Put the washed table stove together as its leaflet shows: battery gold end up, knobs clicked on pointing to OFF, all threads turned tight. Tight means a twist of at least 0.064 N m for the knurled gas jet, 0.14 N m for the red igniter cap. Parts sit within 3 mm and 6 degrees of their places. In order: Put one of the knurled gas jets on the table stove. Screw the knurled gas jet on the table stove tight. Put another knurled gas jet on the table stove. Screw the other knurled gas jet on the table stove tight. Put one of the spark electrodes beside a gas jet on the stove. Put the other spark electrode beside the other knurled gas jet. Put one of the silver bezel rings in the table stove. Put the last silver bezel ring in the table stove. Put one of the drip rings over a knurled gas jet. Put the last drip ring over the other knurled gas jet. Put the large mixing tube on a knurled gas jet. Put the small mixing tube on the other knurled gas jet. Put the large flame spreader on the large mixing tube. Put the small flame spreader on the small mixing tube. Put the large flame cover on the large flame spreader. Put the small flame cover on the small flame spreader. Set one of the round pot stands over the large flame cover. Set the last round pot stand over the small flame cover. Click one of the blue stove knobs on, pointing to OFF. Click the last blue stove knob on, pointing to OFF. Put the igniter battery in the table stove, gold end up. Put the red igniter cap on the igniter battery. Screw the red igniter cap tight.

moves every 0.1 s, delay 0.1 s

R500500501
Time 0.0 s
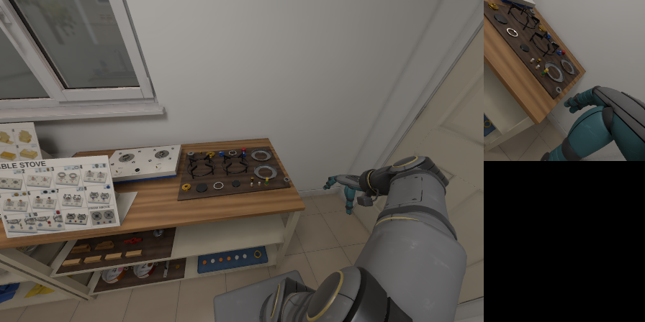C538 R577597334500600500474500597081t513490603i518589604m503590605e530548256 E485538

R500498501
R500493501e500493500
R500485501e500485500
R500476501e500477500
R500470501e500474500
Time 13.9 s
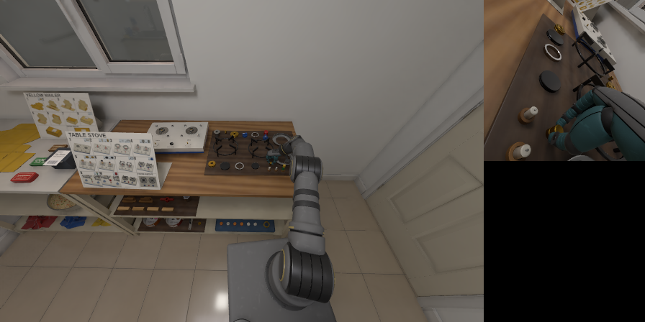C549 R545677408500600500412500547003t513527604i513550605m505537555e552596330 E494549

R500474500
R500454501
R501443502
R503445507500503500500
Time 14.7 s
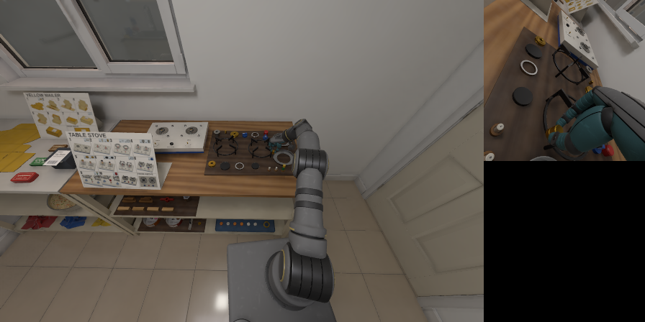C549 R546655410501600500414500551004t513527604i513550605m505538553e551585327 E494549

R505494511500524500500
R506496512500524500500
R506497514500524500500
R507498515500524500500
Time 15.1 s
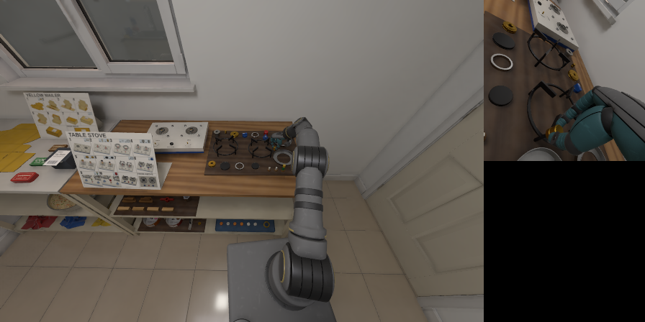C549 R548652414500600500430500572004t513527604i513550605m505538553e549581326 E494549

R507498516501524500500
R507499516500523500500e485503502
R507500516500523500500
R507500515500523499500
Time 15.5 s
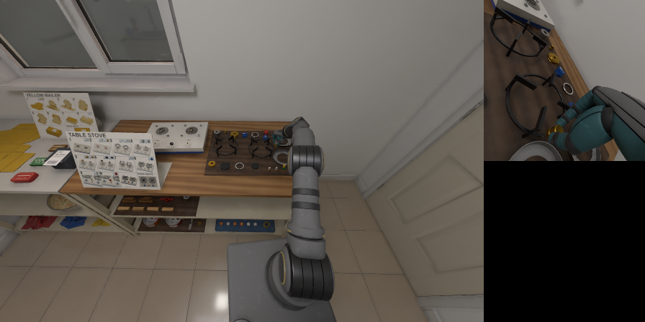C549 R550651420499600500456500590004t513527604i513550605m505538553e545581326 E494549

R506499514501522499500
R505499511501517500500
R503499509501512500500
hold
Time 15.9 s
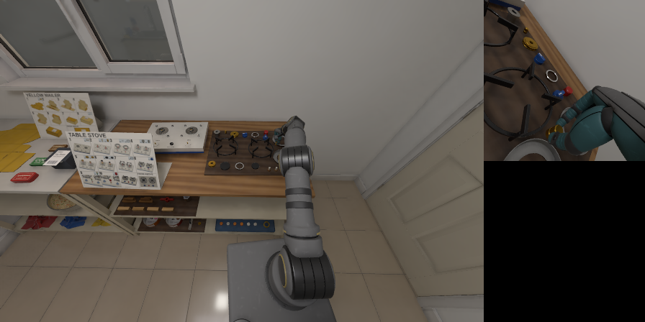C549 R552651424500600500478500598004t513527604i513550605m505538553e540583327 E494549

R501500502
hold
hold
hold
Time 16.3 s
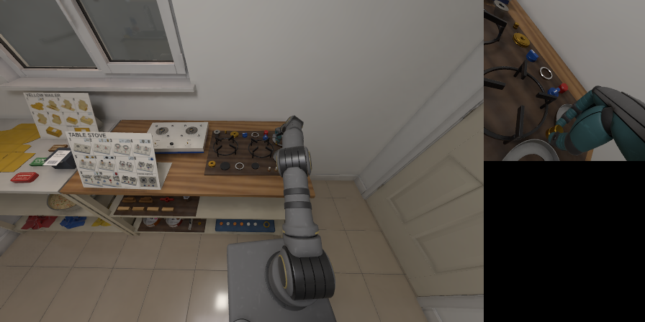C549 R553651426500600500486500599004t513527604i513550605m505538553e540584328 E494549

hold
B501503500
B502507499
B504513499
B505519498
B507526498
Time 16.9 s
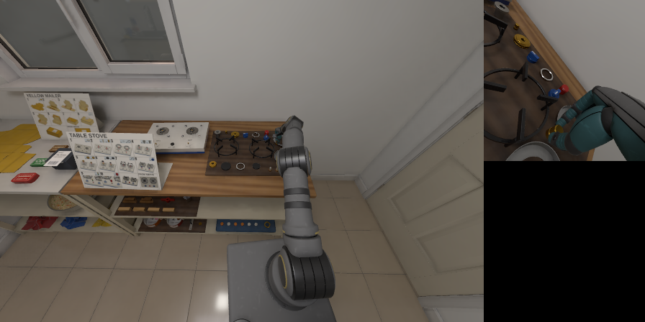C549 R553651426500600500486500599004t513527604i513550605m505538553e539584328 E494549

B508531497
B510536497
B511541496
B512546496
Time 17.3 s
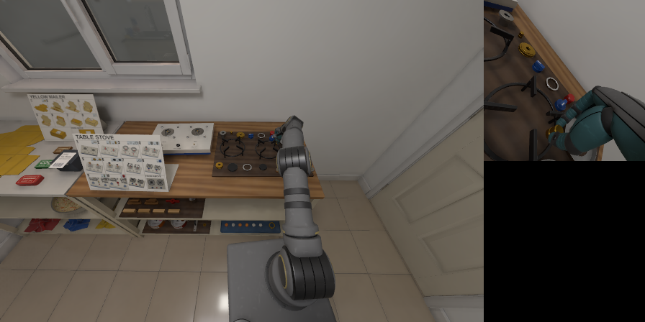C549 R553651426500600500486500599004t513527604i513550605m505538553e539584328 E494549

B514551496
B515555495
B516559495
B517563494
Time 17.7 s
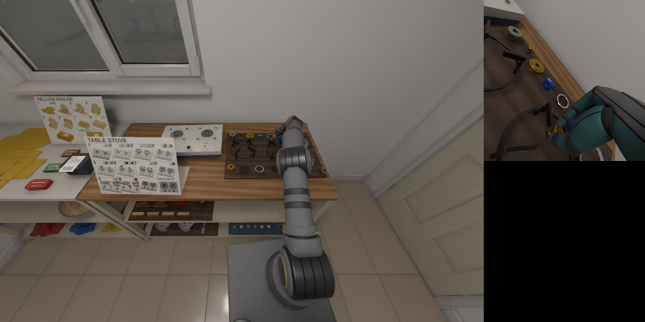C549 R553651426500600500486500599004t513527604i513550605m505538553e536584328 E494549

B518566494
B519569494
B520572494
B520574493
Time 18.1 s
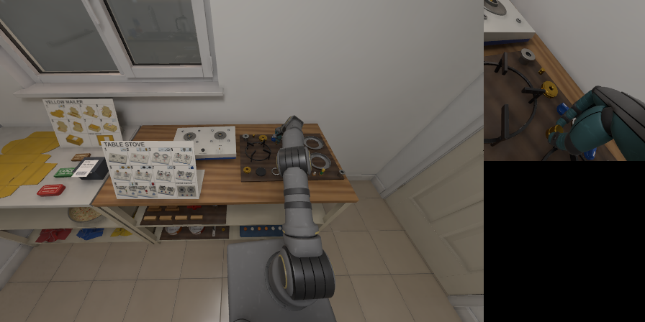C549 R553651426500600500486500599004t513527604i513550605m505538553e539584328 E494549

B521576493
B521577493
Rt502511496 B522578493
B521578493
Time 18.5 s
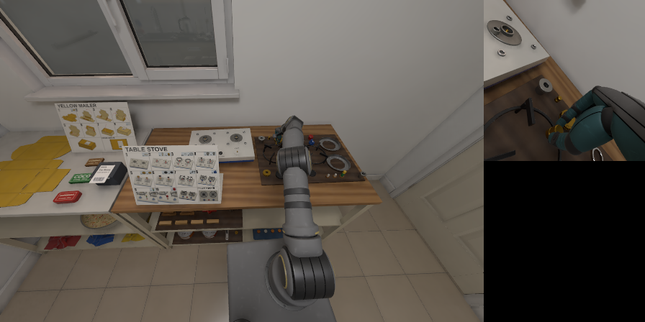C549 R553651426500600500486500599004t513527604i513550605m505538553e539584328 E494549

B521578493
B521578494
B521577494
B521575493
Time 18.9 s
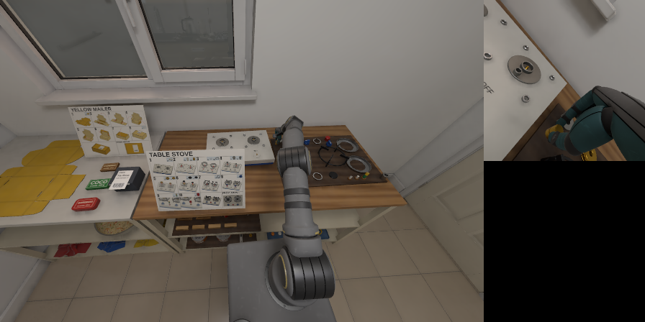C549 R553651426500600500486500599004t514528604i513550605m505538553e536584328 E494549

B521573493
B520571494
B519569494
B518566494
